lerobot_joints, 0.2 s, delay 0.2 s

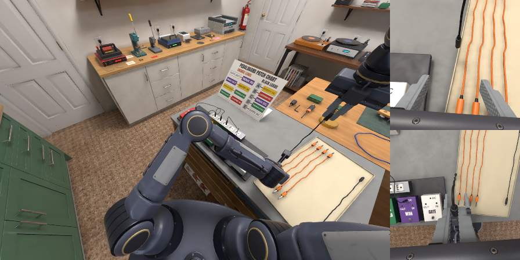R joints -3 1 -3 71 -26 100 36, 390 -369 414, 10 -10 -99, -68 -74 0, 10. L joints -38 74 41 87 -110 50 89, 362 -342 86, 50 -50 -71, -71 -70 0, 75. Torso joints 578. Base. Camera 49 7 688, 64 8 -77, 12 -99 0
{"right_j1.pos": -3.5, "right_j2.pos": 1.3, "right_j3.pos": -2.8, "right_j4.pos": 71.3, "right_j5.pos": -26.0, "right_j6.pos": 100.1, "right_j7.pos": 35.8, "right_grip.pos": 9, "left_j1.pos": -38.4, "left_j2.pos": 74.3, "left_j3.pos": 40.6, "left_j4.pos": 87.4, "left_j5.pos": -109.8, "left_j6.pos": 49.6, "left_j7.pos": 88.7, "left_grip.pos": 68, "t1.pos": 578.2, "forward.pos": 0.0, "left.pos": 0.0, "turn_left.pos": 0.0}

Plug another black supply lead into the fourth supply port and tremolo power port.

{"right_j1.pos": -3.5, "right_j2.pos": 1.3, "right_j3.pos": -2.8, "right_j4.pos": 71.3, "right_j5.pos": -26.0, "right_j6.pos": 100.1, "right_j7.pos": 35.8, "right_grip.pos": 0, "left_j1.pos": -38.4, "left_j2.pos": 74.3, "left_j3.pos": 40.6, "left_j4.pos": 87.5, "left_j5.pos": -109.8, "left_j6.pos": 49.6, "left_j7.pos": 88.7, "left_grip.pos": 68, "t1.pos": 578.2, "forward.pos": 0.2, "left.pos": 0.1, "turn_left.pos": 0.0}
